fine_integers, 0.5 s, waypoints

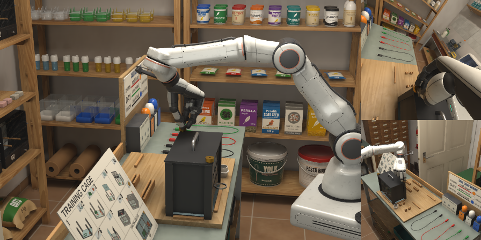R 619 131 247, 0 -1 -100, -23 -97 0, 1, tips 14 58 172, 33 80 176, 8 82 176, -14 61 80, -32 59 73. Base. Camera -323 1701 889, 49 -81 -32, -86 -52 -1
61867,13110,24734,31159,-3617,63,111,1373,5823,17241,3326,7966,17552,772,8162,17634,-1400,6139,7969,-3157,5910,7262,0,0,0

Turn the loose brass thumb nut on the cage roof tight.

61773,13140,24826,31188,-3613,14,3425,2274,3763,17701,3371,9412,17781,907,9170,17800,-1382,5725,9080,-3026,5531,8156,2,3,0
